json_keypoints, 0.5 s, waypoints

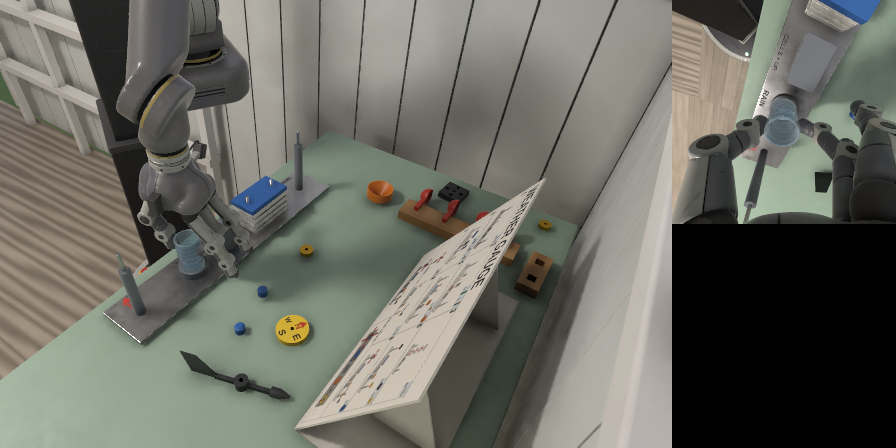R -77 -409 81, -2 2 -100, 74 -67 -3, 36, tips 0 -32 175, 30 95 176, 0 27 176, -30 95 176. Base. Camera -125 -1028 665, 36 64 -68, 89 -45 4
{"arm": {"points": [-74.8, -412.1, 201.1, -98.0, -390.7, 81.9, -56.4, -428.2, 80.3], "thumb": [0.0, -32.4, 175.0], "index": [30.3, 95.0, 176.0], "middle": [0.0, 27.0, 176.4], "ring": [-30.3, 95.1, 176.1]}, "base": [0.0, 0.0, 0.000]}

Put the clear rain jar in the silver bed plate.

{"arm": {"points": [-76.4, -419.9, 200.9, -92.8, -398.1, 82.3, -62.5, -425.3, 80.1], "thumb": [0.0, -7.3, 166.0], "middle": [0.0, -10.2, 159.3], "ring": [-30.3, 94.7, 176.2]}, "base": [0.1, 0.0, 0.000]}
